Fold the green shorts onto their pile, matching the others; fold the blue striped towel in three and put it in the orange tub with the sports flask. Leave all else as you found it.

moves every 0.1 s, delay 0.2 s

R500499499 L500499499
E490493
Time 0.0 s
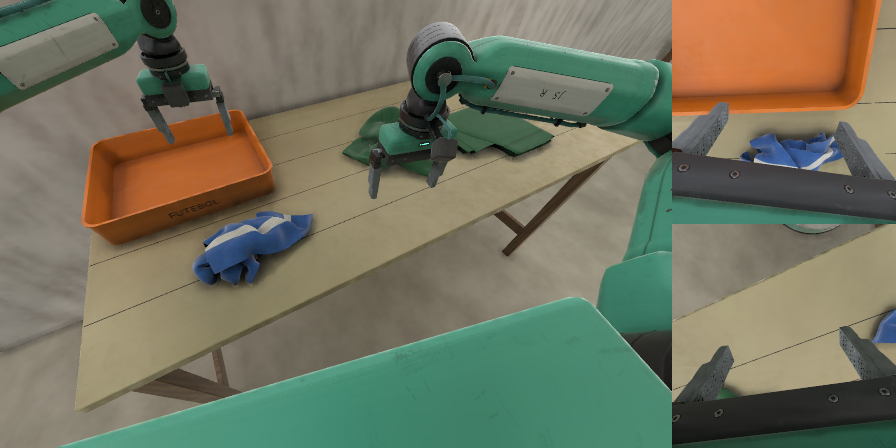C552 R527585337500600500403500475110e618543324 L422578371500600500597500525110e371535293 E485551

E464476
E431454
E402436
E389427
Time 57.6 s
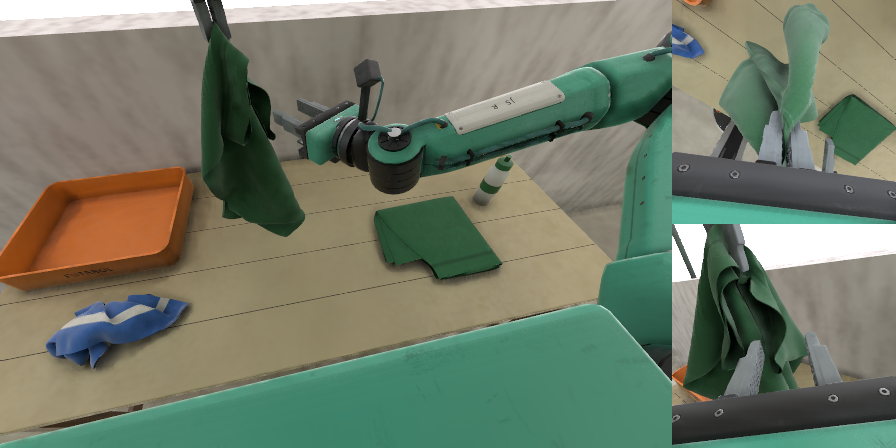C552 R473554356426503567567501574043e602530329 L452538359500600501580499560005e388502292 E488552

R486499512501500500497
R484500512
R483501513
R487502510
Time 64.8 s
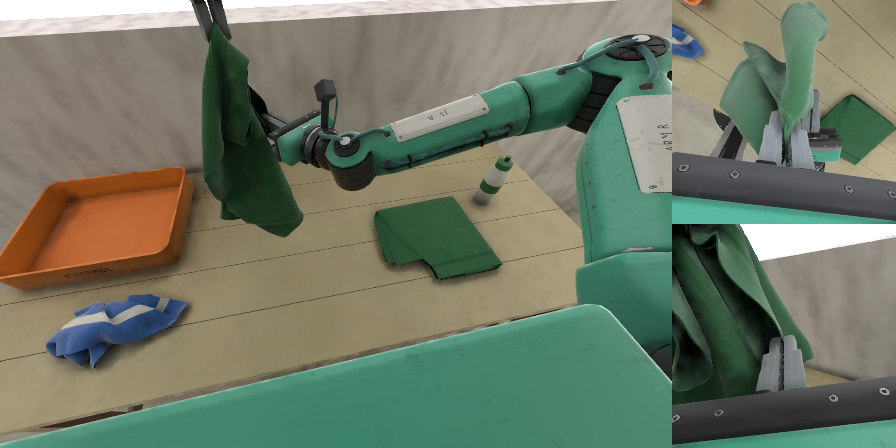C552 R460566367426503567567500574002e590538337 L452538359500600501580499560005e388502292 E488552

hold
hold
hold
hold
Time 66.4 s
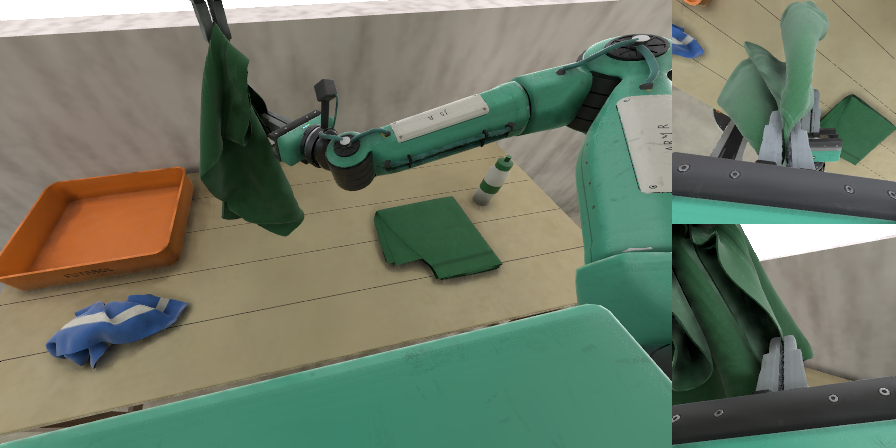C552 R460566367426503567567500574002e590538337 L452538359500600501580499560005e388502292 E488552

hold
hold
hold
hold
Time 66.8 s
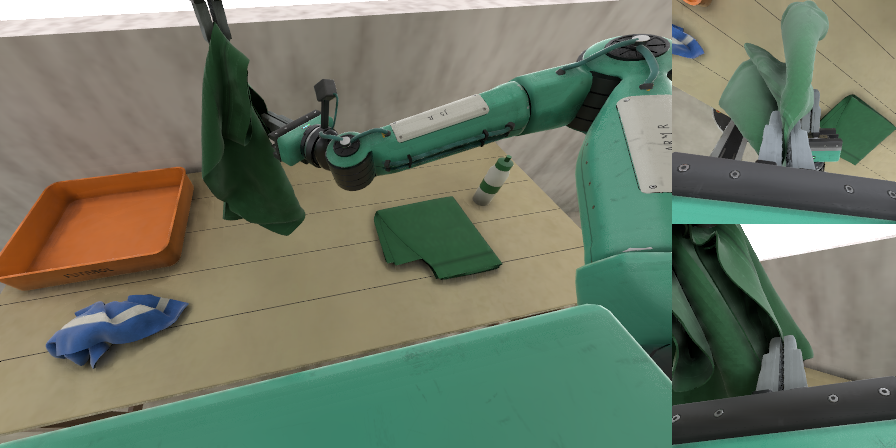C552 R460566367426503567567500574002e590538337 L452538359500600501580499560005e388502292 E488552

hold
hold
hold
hold
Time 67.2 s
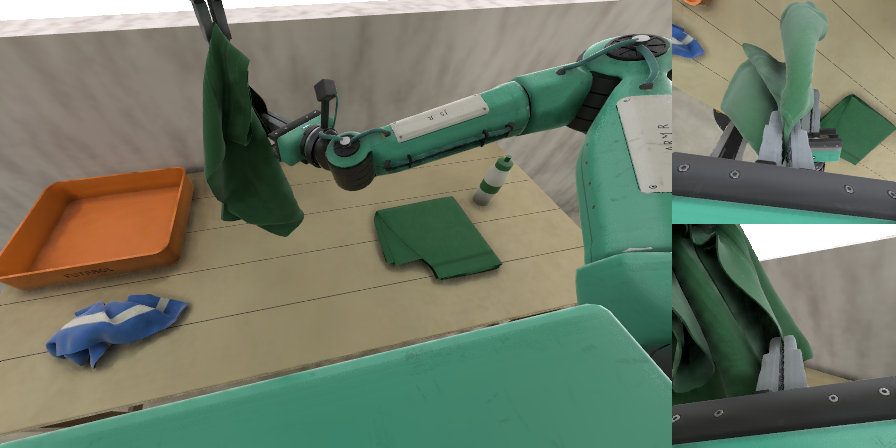C552 R460566367426503567567500574002e590538337 L452538359500600501580499560005e388502292 E488552

hold
hold
hold
hold
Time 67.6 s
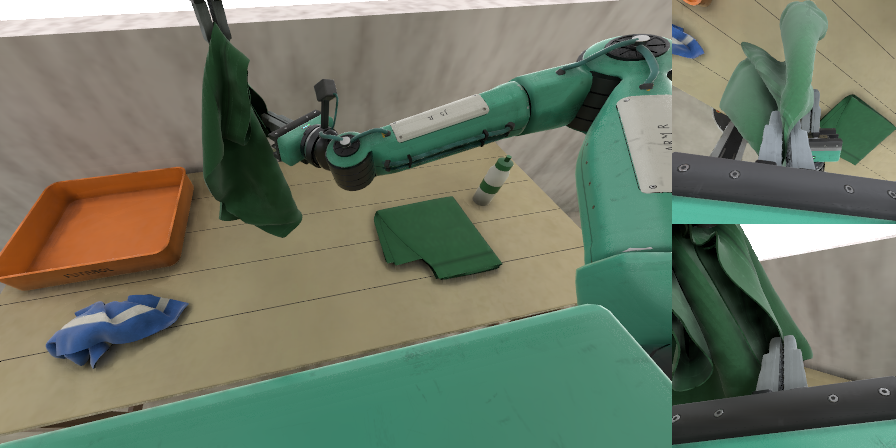C552 R460566367426503567567500574002e590538337 L452538359500600501580499560005e388502292 E488552

hold
hold
hold
hold
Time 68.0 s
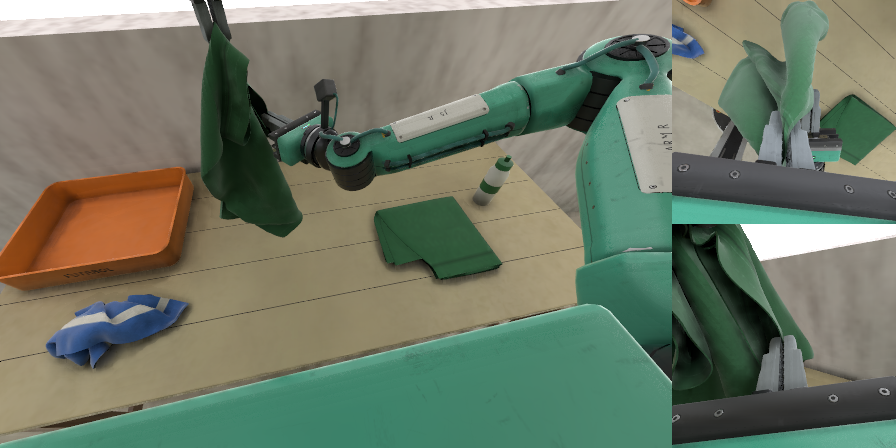C552 R460566367426503567567500574002e590538337 L452538359500600501580499560005e388502292 E488552

hold
hold
hold
hold
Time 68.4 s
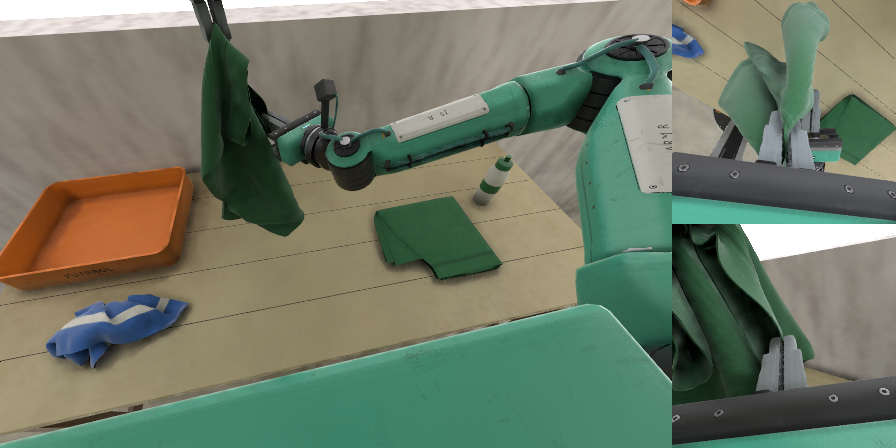C552 R460566367426503567567500574002e590538337 L452538359500600501580499560005e388502292 E488552

hold
hold
hold
hold
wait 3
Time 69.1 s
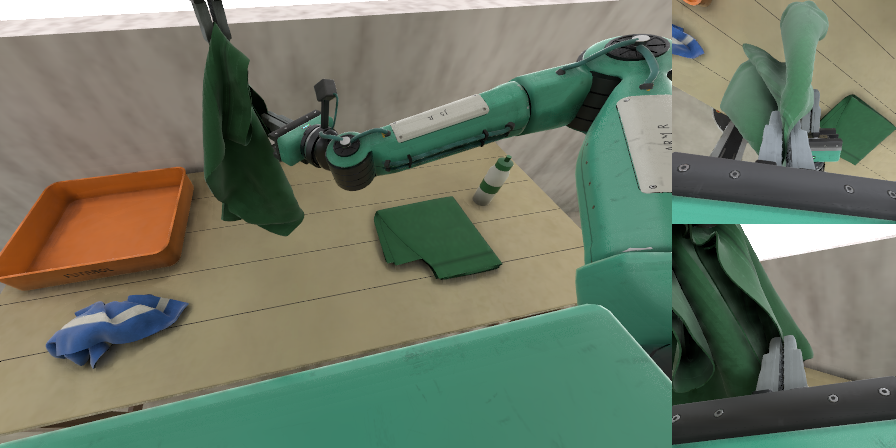C552 R460566367426503567567500574002e590538337 L452538359500600501580499560005e388502292 E488552

hold
hold
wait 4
R503498498500497500500 L500498498500502500500
R506497497500493500500 L500498499500504500500
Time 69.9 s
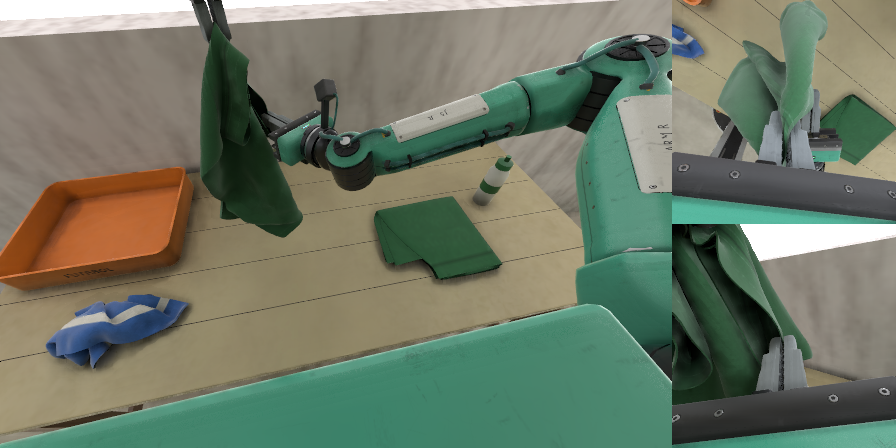C552 R460566367426503567567500574002e590538337 L452538359500600501580499560005e388502292 E488552

R510495496500490499500 L500499499500507500500
R512494494500487499500 L501499499500508500500
R513494494500486499500 L500500498500509500500
R513494495500486499500 L500500498500509500500
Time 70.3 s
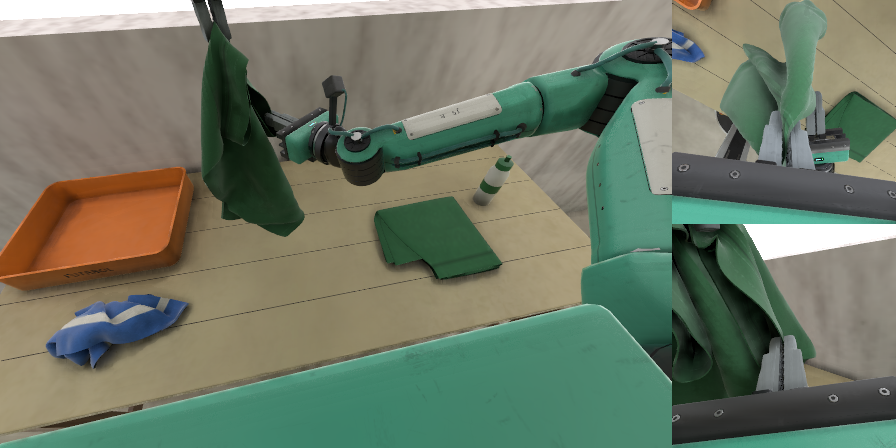C552 R463565366421504561561500579002e596539335 L452538359500600501584499555005e388502292 E488552

R512493495500486499500 L500500499500509500500
R511492495499486500500 L501500499500509500500
R511491494500486500500 L501501499500509501500
R511492494500486499500 L500501499500509501500
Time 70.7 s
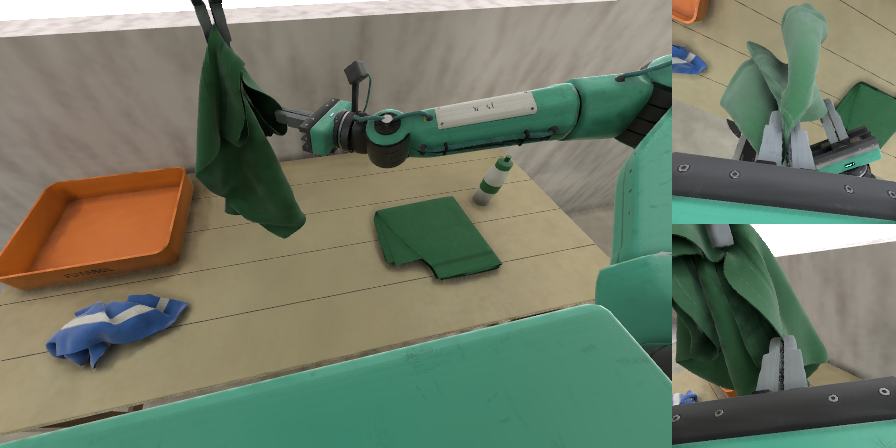C552 R469562364409505542542500591002e610542327 L452539359500600500591500542005e388504293 E488552

R511491495500486499500 L500501499500509500500
R510490495500486499500 L500502498500510500500
R509490495500486499500 L500502498500510500500
R509490495500486500500 L500502498500509500500e502502502
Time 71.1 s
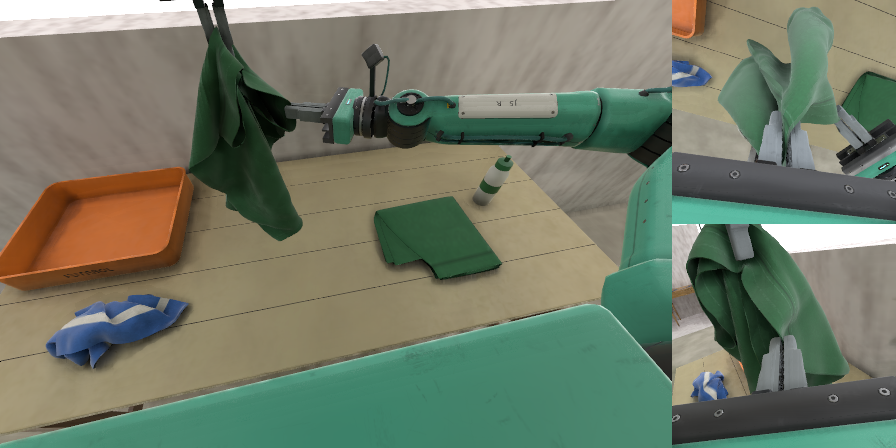C552 R473559362403506525525500597002e615547324 L452540359500600500595500531005e388505294 E488552

R509490495500486500500 L500502499500509500500
R509489495500486499500 L501501499500509500500
R508488496500486499500 L501501498500509500500
R507489496500486499500 L500502498500510500500
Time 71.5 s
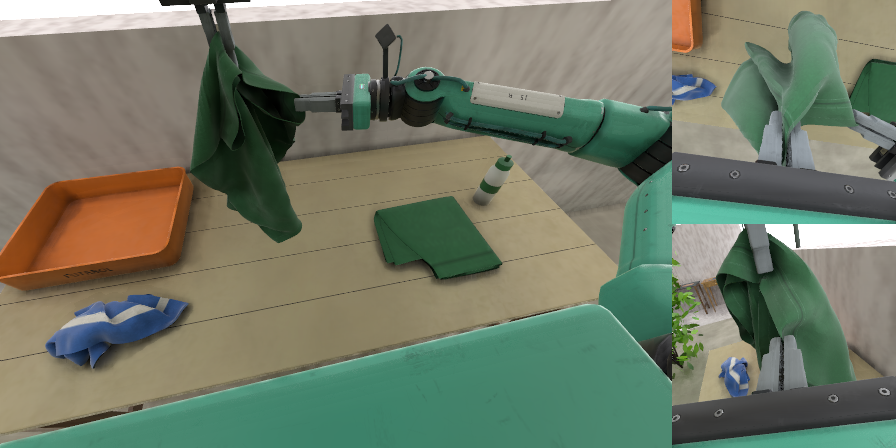C552 R478555361400508503503500600002e618556322 L453541359500600500599500516005e388507295 E488552

R507490497500489497500 L499503499500510500500
R508490498501493493500 L499503499500510500500
R508489498502496489500 L500503498500511500500
R508489499503498487500 L501504498501512500500
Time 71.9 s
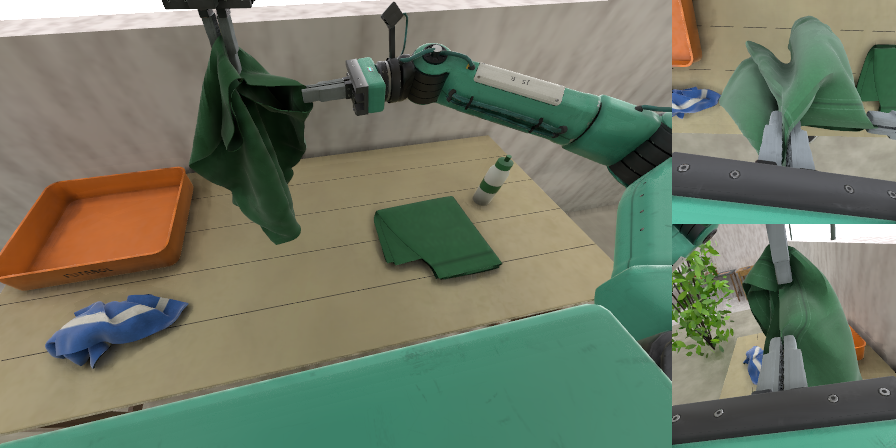C552 R481551360401510487486500599002e616556323 L453543359500600499600500503005e388508295 E488552

R507488500503499487500 L501505498501512500500
R507488500503499486500e495468499 L500506499500512501500e502503503
R508487500503499486500 L500506500500512501500
R508486500503499486500 L501507499500511501500
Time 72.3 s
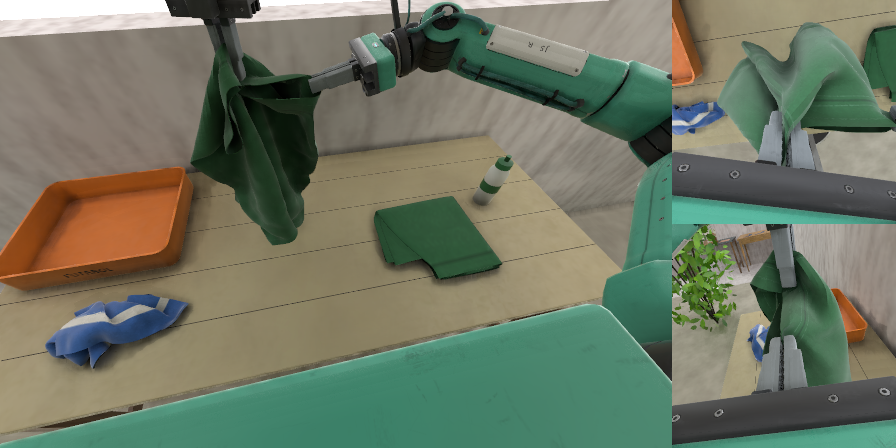C552 R484547360406529483482500598002e615541323 L455545359501600500599499484005e387510297 E488552

R508485500503500487500 L501508499500511501500
R508483501503500487500 L500509500500512501500
R508482500502499486500 L500509499500512501500
R508482500502499487500 L499510499500511501500
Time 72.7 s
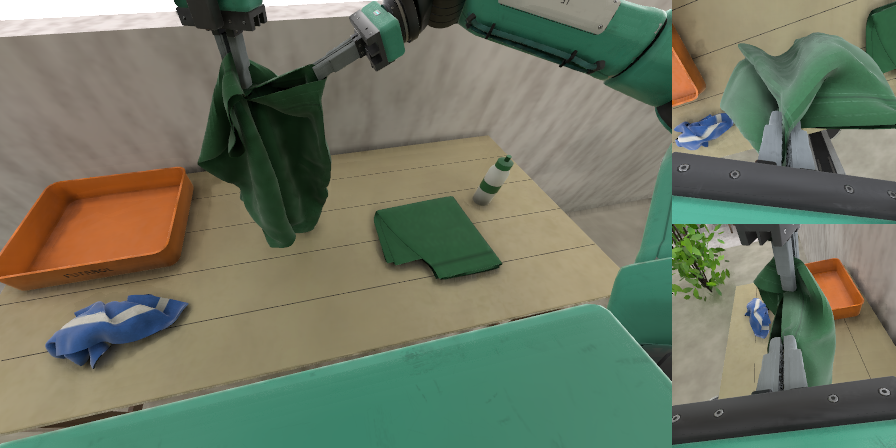C552 R487542361414548484481500598002e613530322 L456548359501600499595499467006e388513298 E488552

R508484500502500490500 L497509499500509502500
R508486500502500493500 L496508499500506503500
hold
R506491501501500499500
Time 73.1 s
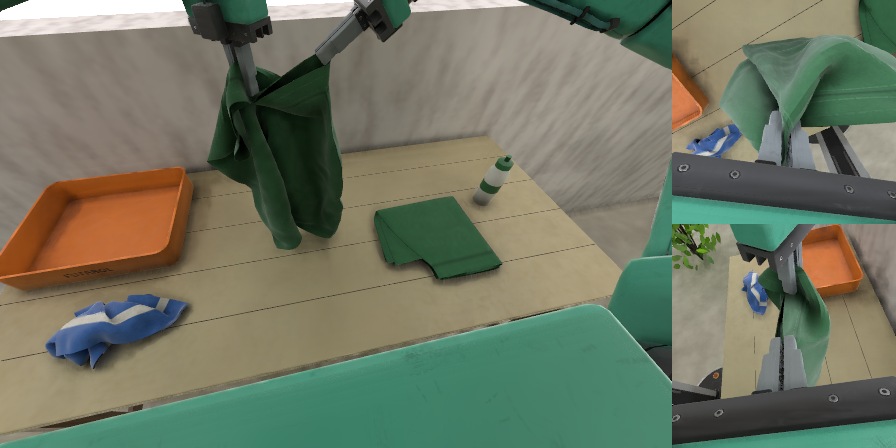C552 R489537361424563484480501598002e608522322 L459551360503600500588498453006e388515299 E488552

R506493501 L492505499500500503500
hold
hold
hold
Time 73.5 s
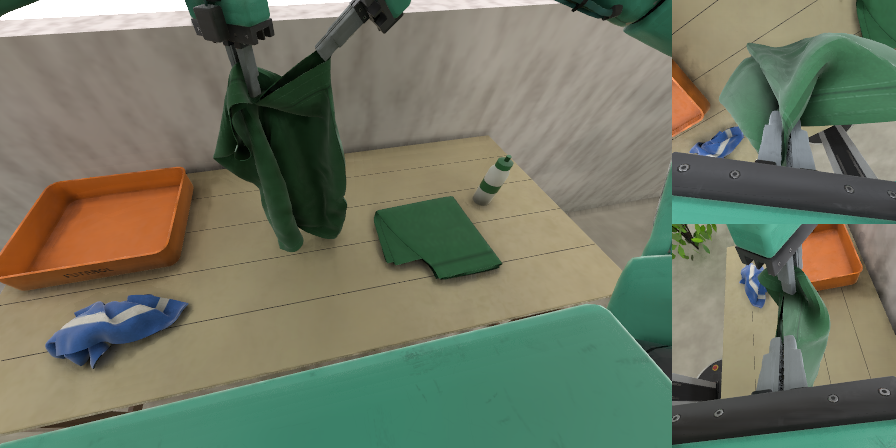C552 R489537361425565485480500598002e608521322 L459551359503600500588497452006e387515299 E488552

hold
hold
hold
hold
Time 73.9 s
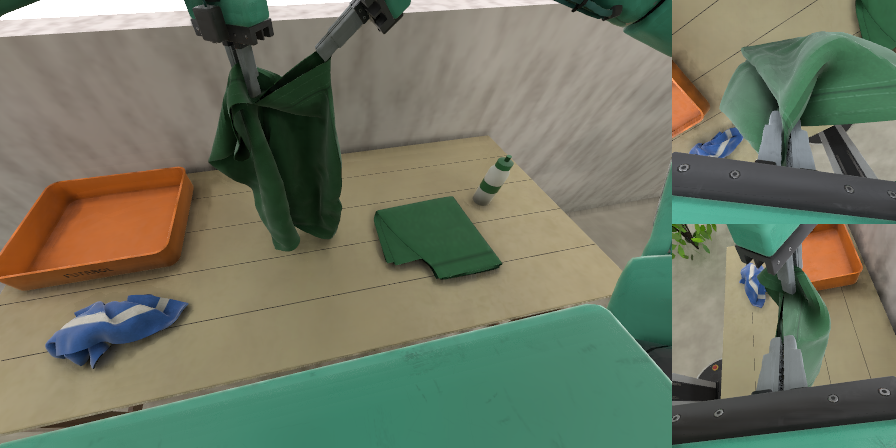C552 R489537361425565485480500598002e608521323 L459551359503600500588497452006e388515299 E488552

hold
hold
hold
hold
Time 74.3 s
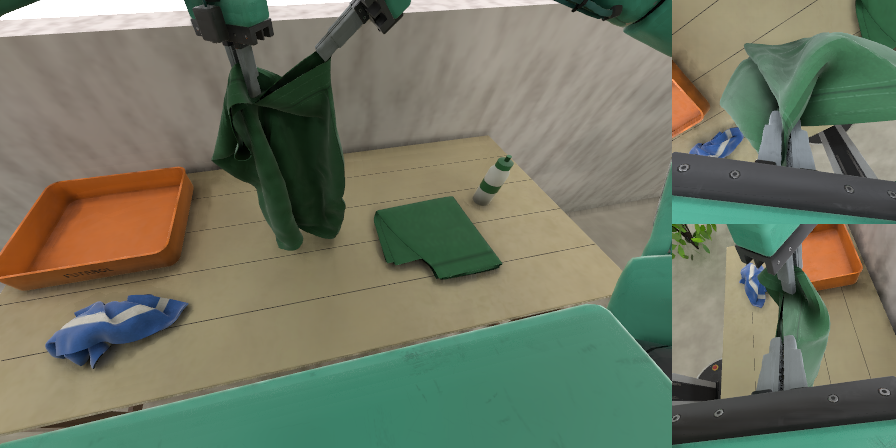C552 R489537361425565485480500598002e608521323 L459551359503600500588497452006e388515299 E488552

hold
hold
hold
hold
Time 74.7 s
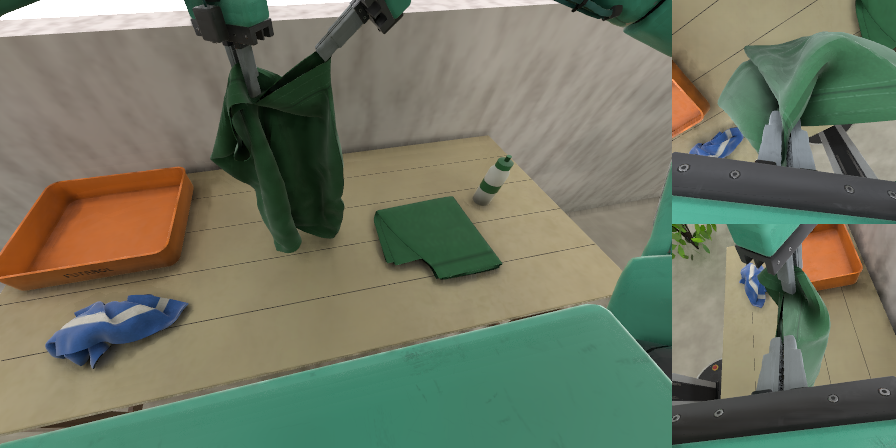C552 R489537361425565485480500598002e608521323 L459551359503600500588497452006e388515299 E488552

hold
hold
hold
hold
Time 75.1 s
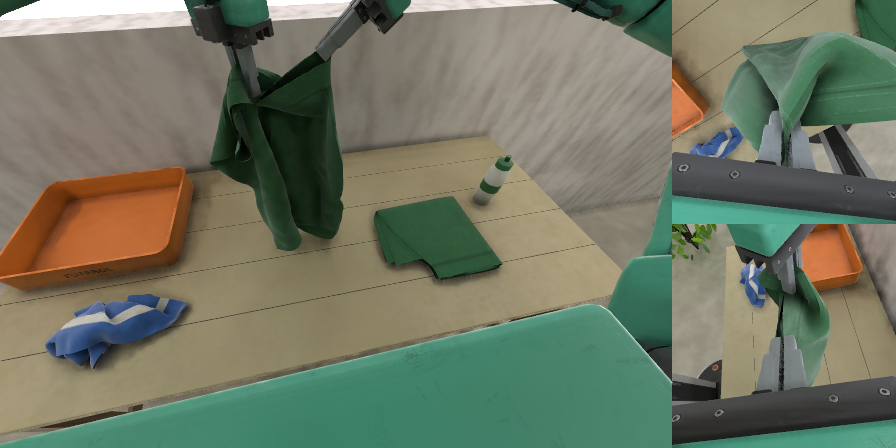C552 R489537361425565485480500598002e608521323 L459551359503600500588497452006e388515299 E488552

hold
hold
hold
hold
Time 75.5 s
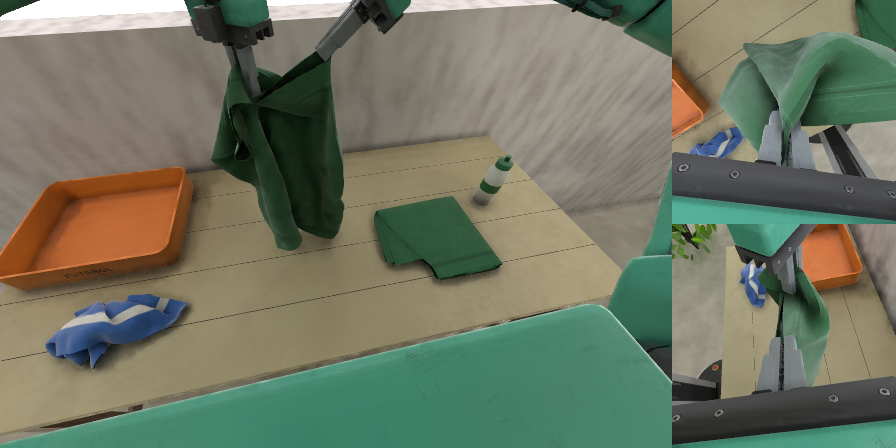C552 R489537361425565485480500598002e608521323 L459551359503600500588497452006e388515299 E488552

hold
L493505500500499504510
L494504500500499504525
L500500499500500503500
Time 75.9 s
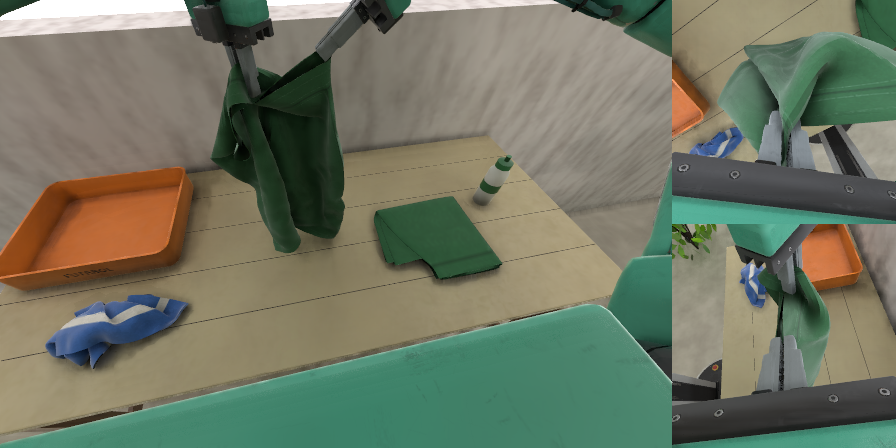C552 R489537361425565485480500598002e608521323 L459551359503600500588497452006e388515299 E488552

L504496499500500503520
L505495499
L505495499500500502509
L503496499
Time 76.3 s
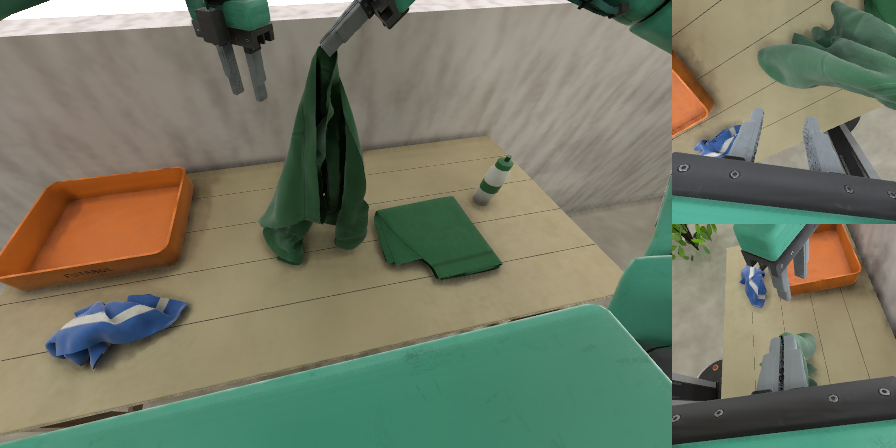C552 R490535362425565485480500598002e609521322 L458552360499600500588501453051e389515300 E488552

hold
L500498499
hold
hold
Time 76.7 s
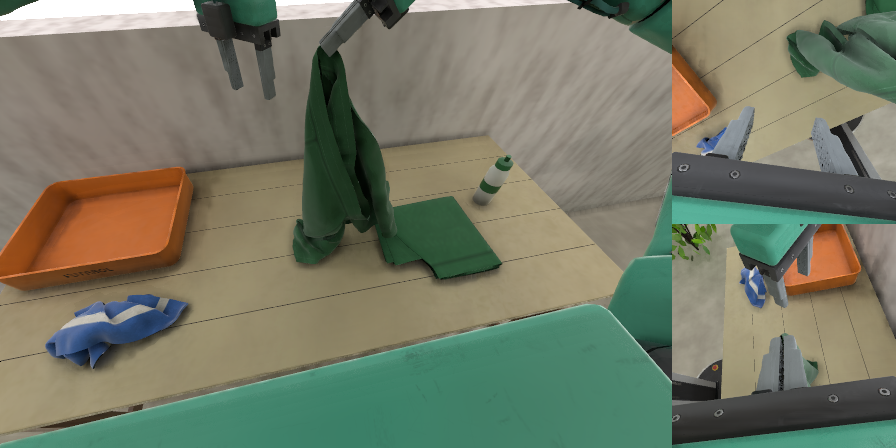C552 R490535362425564485480500598002e608521322 L460551360497600499588502453060e391514300 E488552

hold
hold
hold
hold
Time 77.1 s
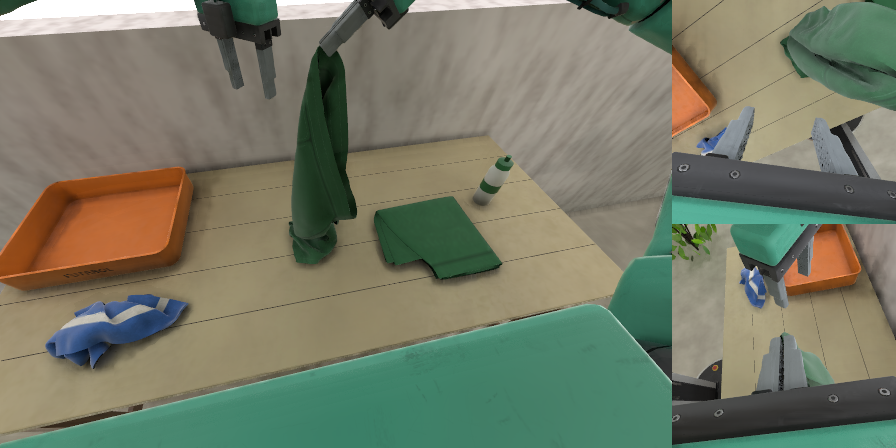C552 R490535362425564485480500598002e609521322 L460551360497600499588502453060e392514301 E488552

hold
hold
hold
R501496498500500499500 L495486496e500493497
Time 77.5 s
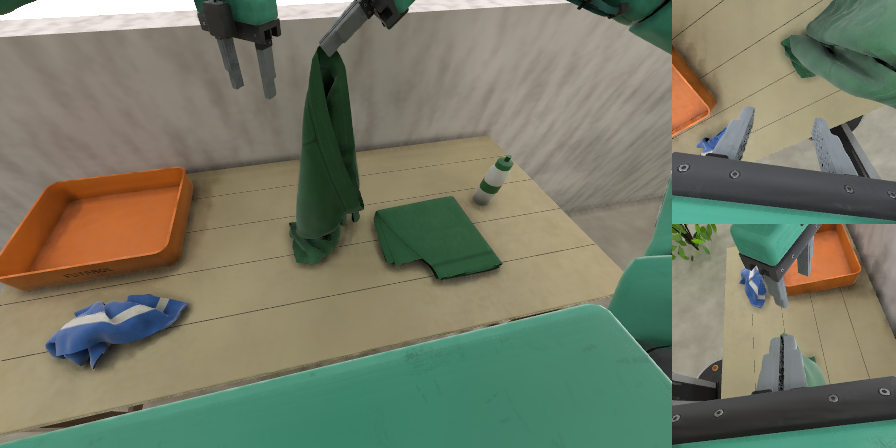C552 R490535362425564485480500598002e609521322 L460551360497600499588502453060e391514301 E488552

R502493498501499497500 L490473494501501499500e498488493
R503489498501499496500 L486464490501502498500e494487490
R502487498502500494500 L482465487501503498500e491484485
R502487499502500492500 L478476486504502496500e480484478
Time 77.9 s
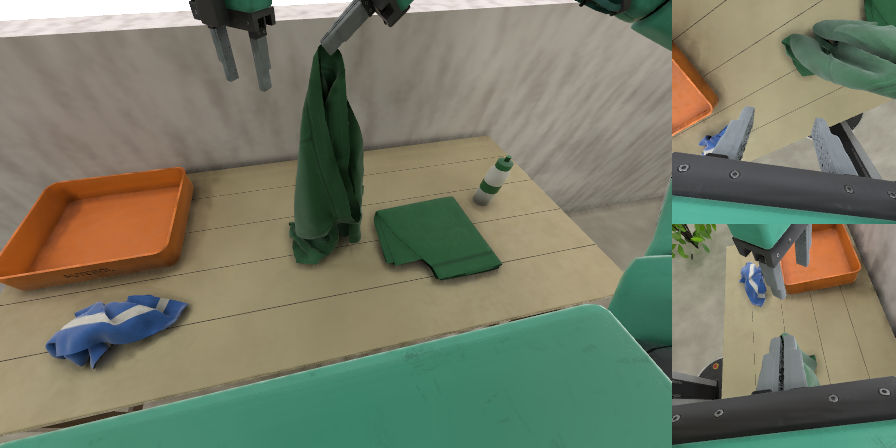C552 R491534361427567485480500598002e607519321 L457544359498600500588502452060e390509297 E488552

R501487499502500490500e484479500 L476491484508502494500e466495475
R500486499502500488500 L471503480512502493500e453508471
R499484499503500486500 L467508476513501492500e446518466
R500485498504500486500 L465512472514501491500e444528463
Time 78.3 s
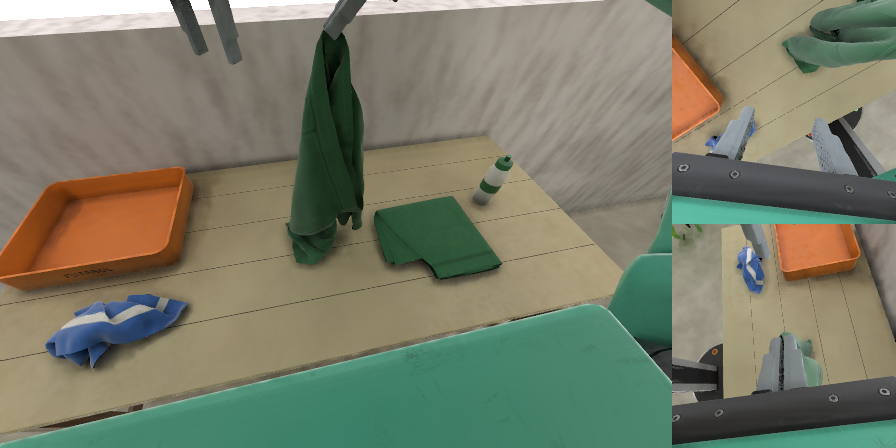C552 R492529362434574486480500598002e604513321 L450536355503600506586500449060e381505290 E488552

R500484498504500486500 L465514470514501491500
R501485498503500486500 L467517470514501492500
R501485499503500486500 L471518470514502492500
R501487499503500486500 L478519472513502492500
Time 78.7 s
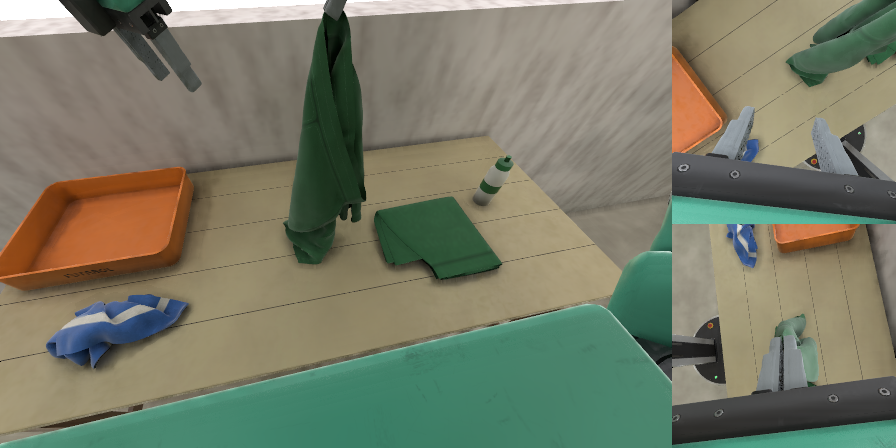C552 R493523362452587490480500598002e594501320 L434542343517594528585500448060e353519268 E488552

R501489499503500486500 L485519475513501491500
R500490499503500488500 L494519480513501491500
R500491499502499490500 L501519484513502491500
R500492498502499492500 L505520486513503491500
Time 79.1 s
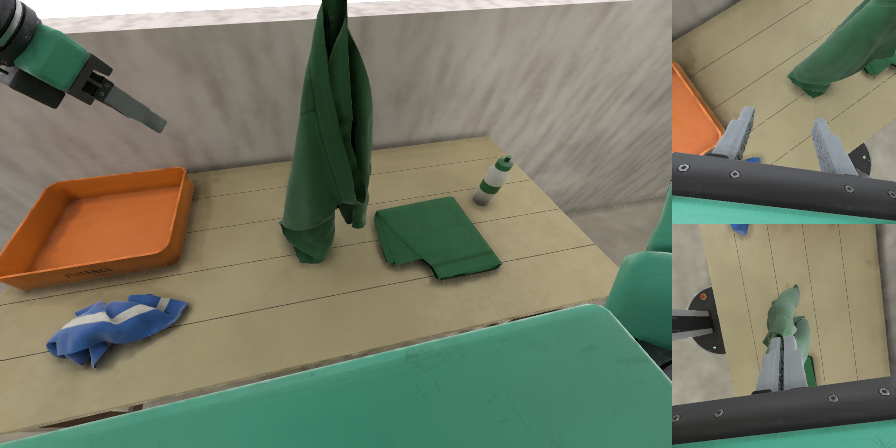C552 R493518362471596494480500598002e584494319 L426551332529584546584500446060e340533248 E488552

R499493499502500493500 L506521486513503491500
R498493498502500493500 L507523486513502491500
R497493497501500493500 L506525486513502491500
R496494497501500493500 L505527487513502490500
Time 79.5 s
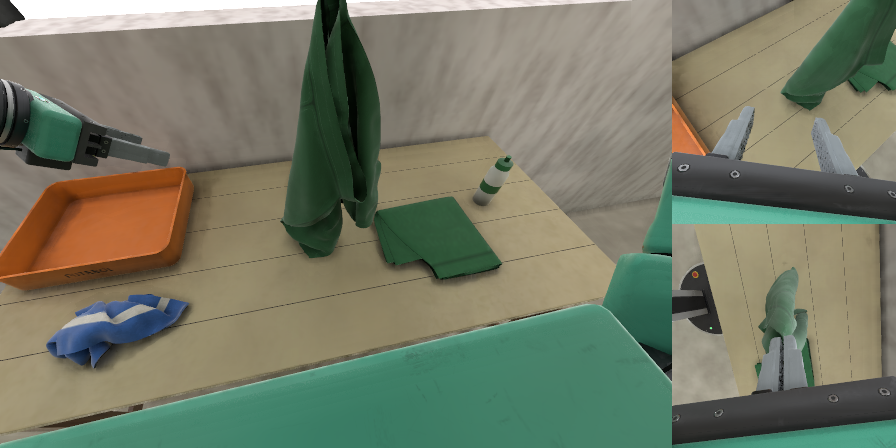C552 R492516362481598496479500598002e578491318 L427558327540571558582500443060e335541237 E488552

R495495498502500493500 L505527488514503490500
R495495498502500493500e480492496 L506528488513503491500
R496496498502500494500 L505522491510502493500
R498497498 L503511495
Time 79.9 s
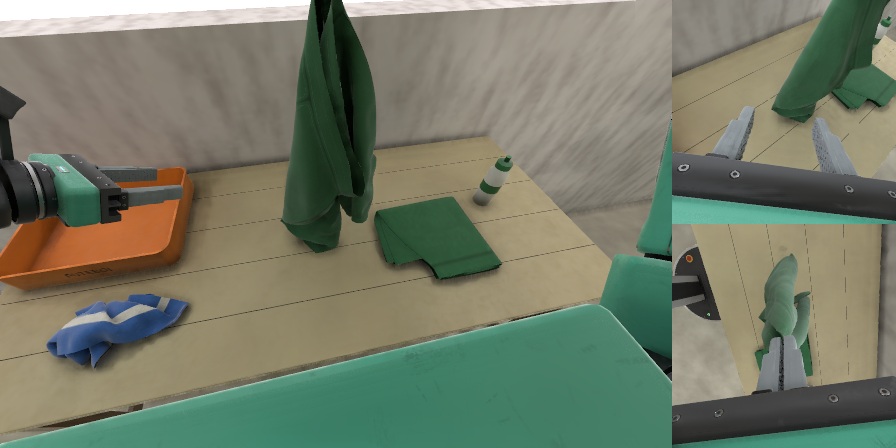C552 R489513362493600498479500598002e569486317 L429571322552549570580500440060e333553218 E488552

R501498499500500499500
hold
hold
hold
